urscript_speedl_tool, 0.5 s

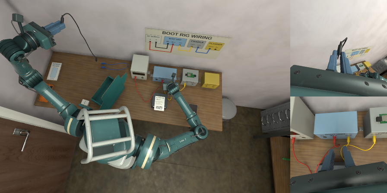R 177 1157 485, -3 84 54, 100 -1 7, 25. L -350 563 500, 56 28 78, 81 0 -59, 11. Base. Camera 1322, 0 95 32, 100 0 0

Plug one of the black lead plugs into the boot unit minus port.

speedl(in_tool([0.000, 0.000, 0.000, 0.00, 0.00, 0.00]), a=5) # right
rq_move(198) # right
speedl(in_tool([0.053, 0.267, 0.005, -0.48, -0.26, 0.17]), a=5) # left
rq_move(254) # left
set_base([0.000, 0.000, 0.000])
